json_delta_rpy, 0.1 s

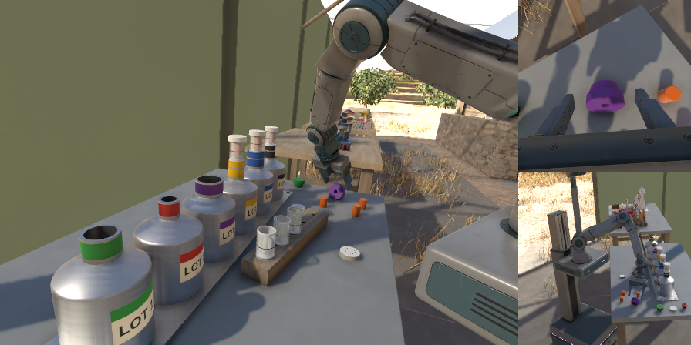R 604 -115 62, 9 -57 -82, -99 -15 0, 78. Base. Camera 16 622 338, 79 -55 -27, -56 -83 6

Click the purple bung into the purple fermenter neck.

{"arm": {"position": {"x": -0.3, "y": 0.5, "z": -8.5}}}
